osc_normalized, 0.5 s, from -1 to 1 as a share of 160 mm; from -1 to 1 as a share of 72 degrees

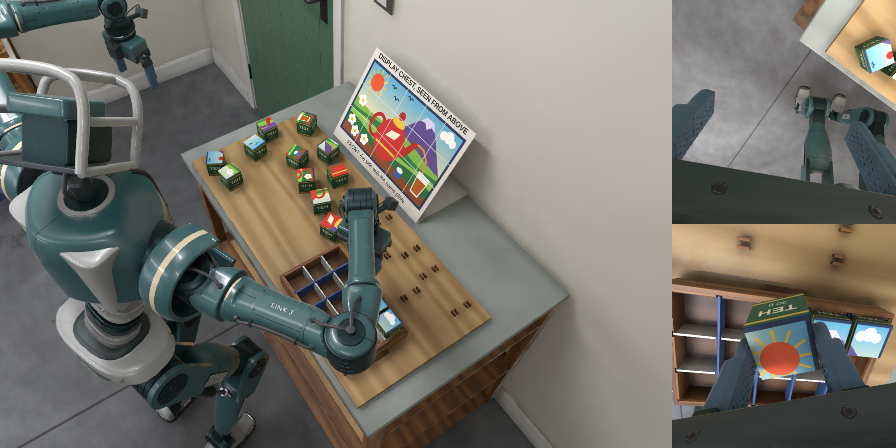R 375 -398 956, 4 -10 -99, 3 -99 10, 47. L 414 358 1104, 0 0 -100, 0 -100 0, 110. Base. Camera -205 -731 2011, 48 35 -81, 59 -81 0

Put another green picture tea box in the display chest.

[0.057, 0.454, -0.102, -0.057, 0.063, 0.652, 0.22, 0.000, 0.000, 0.000, 0.000, 0.000, 0.000, -1.00, 0.000, 0.000, 0.000]
